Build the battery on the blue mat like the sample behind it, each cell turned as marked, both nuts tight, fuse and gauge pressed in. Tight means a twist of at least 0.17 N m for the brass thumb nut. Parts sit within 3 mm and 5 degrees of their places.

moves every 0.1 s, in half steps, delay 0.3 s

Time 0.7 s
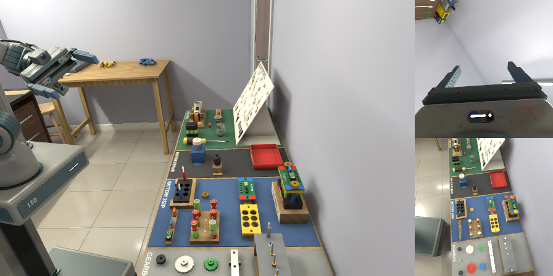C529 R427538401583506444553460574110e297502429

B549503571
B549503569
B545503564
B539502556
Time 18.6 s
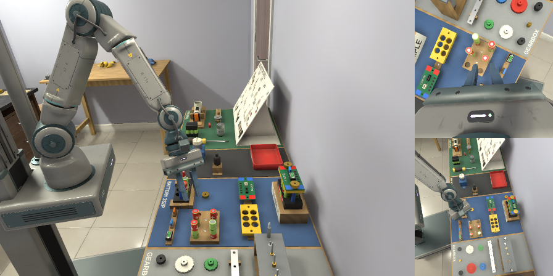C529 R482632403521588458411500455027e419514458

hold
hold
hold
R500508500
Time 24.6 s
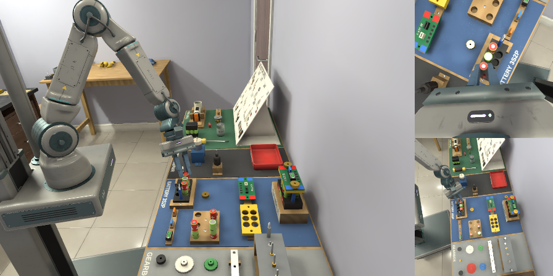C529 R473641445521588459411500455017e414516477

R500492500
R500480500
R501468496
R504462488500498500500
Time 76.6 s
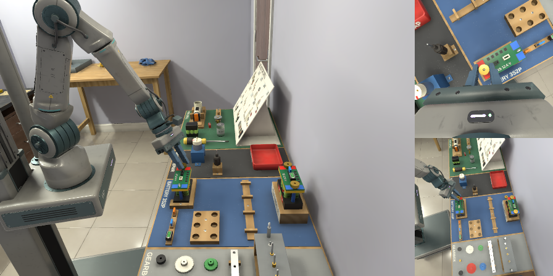C529 R473634449543587476453499412024e408509439

R501500498499496502500
R500500500492472514500e497500488
R500500500485446526500
R500500500481432531500e503506467
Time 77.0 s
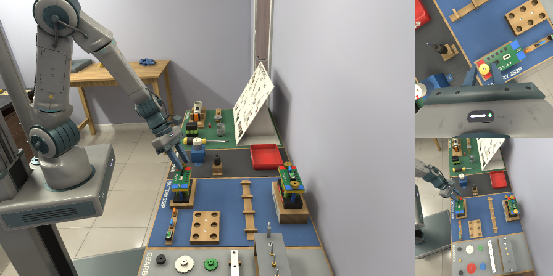C529 R472634450543587476453499412032e408509439

R499500502481426531500
R498500499483422532500
R497502500486418532500e515518441
R499502502488412531500
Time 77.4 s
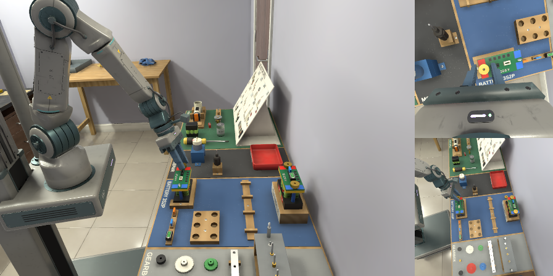C529 R472634450535592481486485402032e408509435

R500500500492406530500e521534420
R499500502495400529500
R497502500498394529500e530558405
R497502500502392527500
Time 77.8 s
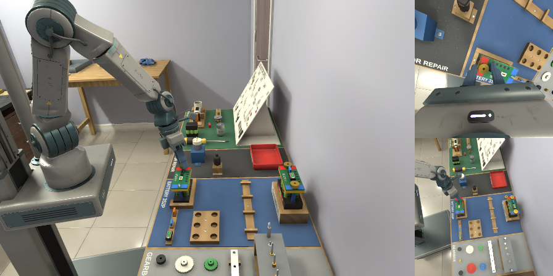C529 R472634450521597487548478415032e411513423

R498502499504392521500e529570416
R499502502501392511500
R499502502500392503500e515550451
R499500502500392500500
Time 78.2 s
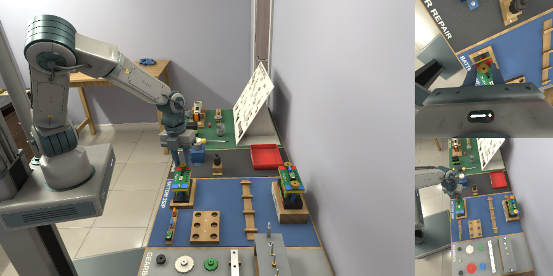C529 R471635450505600497596494474032e417525403

R500500500500392500500e510546460
R500500500498394499500
R500500500498394499500e510546467
R500500500500392500500
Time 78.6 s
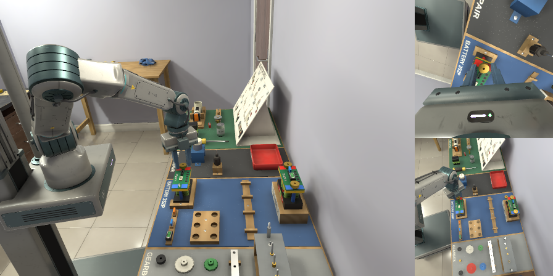C529 R471635450500600499585500552032e421536391

R501502498500392500500
R500502500500394500500e511546473
R499500502500394500500e515560471
R500500500500392500500e513562473
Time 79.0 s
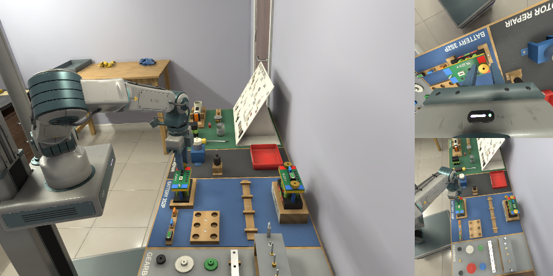C529 R471635450500600499521501598032e423546384

R500500500500410500500
R500500500500452500500
R500500500500486500500
R500500500500498500500
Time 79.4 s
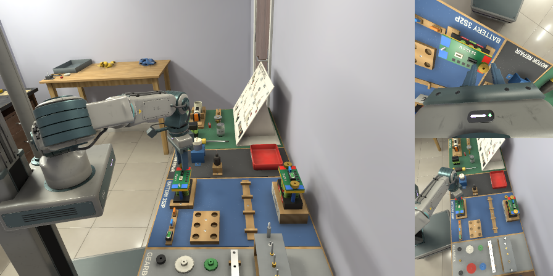C529 R471635450500600499444501583032e425558378

hold
hold
R500500500500500500480
hold
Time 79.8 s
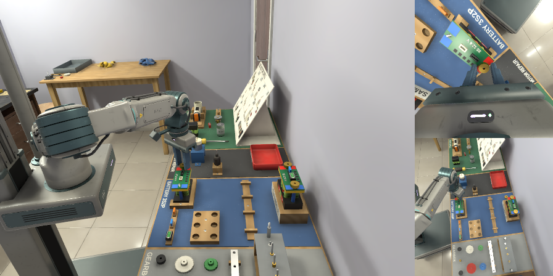C529 R471635450500600499427500569032e426560377

hold
hold
R500500500500518500500
R498500499500564500500e497482508
R498500499500602500500
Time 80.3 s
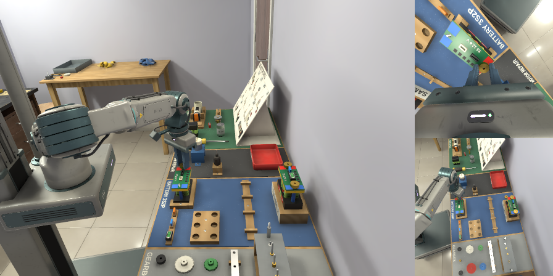C529 R471635450500600499427500569023e426560377

R498500499500616500500
R498500499500618500500e491452526
R500500500500618500500
R500500500500618500500e491452531
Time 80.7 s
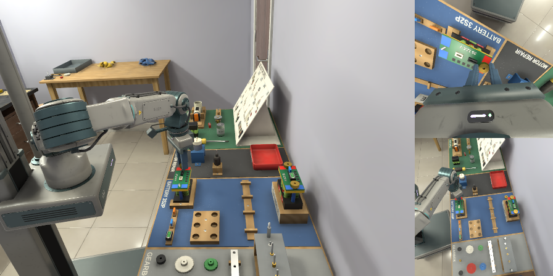C529 R471635450500600499462501593023e425556378

R499500502500618500500
R499500502500618500500e490452536
R499500502500618500500
R500500500500616500500
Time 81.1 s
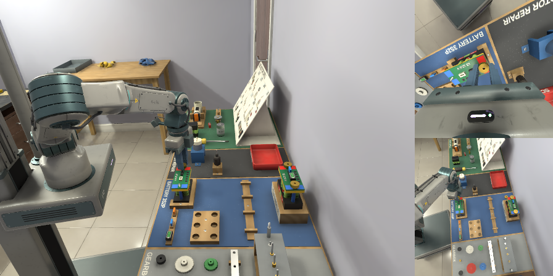C529 R471635450500600499548501588023e423545384

R502500501500616500500e492456544
R502500501500618500500
R502500501500618500500
R502500501500618500500e489460550
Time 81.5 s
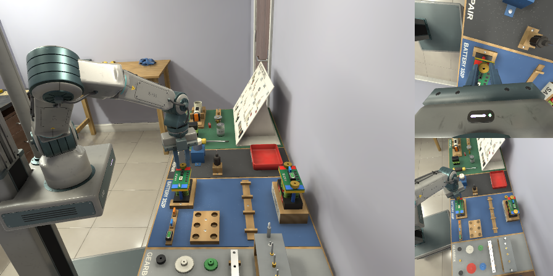C529 R471635450500600498598500519023e420534393

R502500501500618500500
R502500501500618500500
R500500500500618500500e492470550
R500500500500618500500
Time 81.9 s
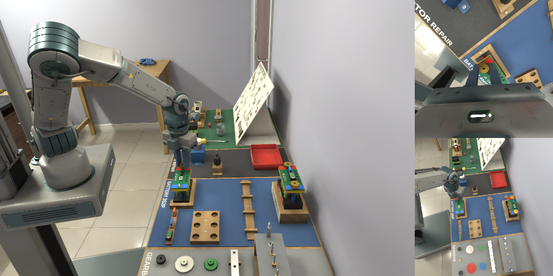C529 R471635450500600498577499436023e418525403

R501500498500618500500e493478545
R501500498500618500500
R501500498500616500500
R500500500500616500500e495484539
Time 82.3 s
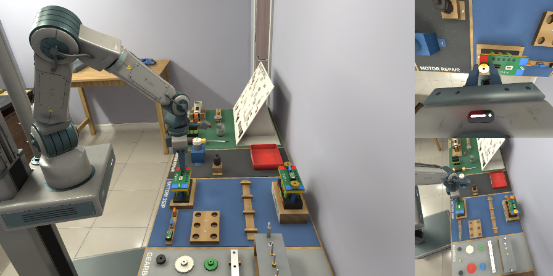C529 R471635450500600499499499400023e416518415

R500500500498618499500
R501500498500618500500
R501500498500618500500e496492532
R500500497500618500500
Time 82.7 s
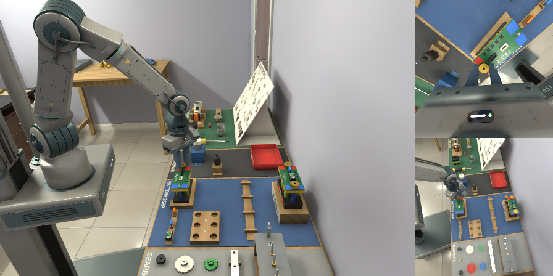C529 R471635450500600500422500437023e415514424

R498500499500618500500
R498500499497616500500e498494529
R498500499499616502500
R498500499500600500500
